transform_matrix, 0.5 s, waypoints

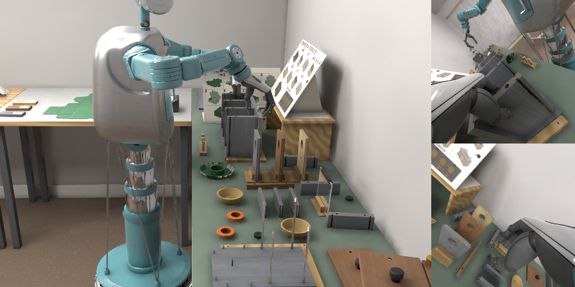R 462 -311 304, 0 0 -100, 100 1 0, 35, tips 15 21 125, 22 72 125, 4 72 125. L 442 343 159, 2 -12 -99, 0 99 -12, 13, tips 16 -33 124, 21 -60 125, 5 -61 125. Base. Camera 247 -1875 788, 4 93 -36, 100 -4 2
right matrix: -0.008 1.000 0.001 0.462 1.000 0.008 -0.003 -0.311 -0.003 0.001 -1.000 0.304; gripper: 0.035; thumb: 0.015 0.021 0.125; index: 0.022 0.072 0.125; middle: 0.004 0.072 0.125
left matrix: -1.000 0.002 0.021 0.442 -0.001 0.993 -0.117 0.343 -0.021 -0.117 -0.993 0.159; gripper: 0.013; thumb: 0.016 -0.033 0.124; index: 0.021 -0.060 0.125; middle: 0.005 -0.061 0.125
base: 0.000 0.000 0.000

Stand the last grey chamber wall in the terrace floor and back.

right matrix: -0.008 1.000 0.002 0.461 1.000 0.008 -0.003 -0.310 -0.003 0.002 -1.000 0.303; gripper: 0.036; thumb: 0.015 0.022 0.125
left matrix: -0.999 0.004 0.037 0.442 -0.001 0.993 -0.115 0.343 -0.037 -0.115 -0.993 0.157; gripper: 0.024; thumb: 0.016 -0.025 0.124; index: 0.021 -0.068 0.125; middle: 0.005 -0.068 0.125
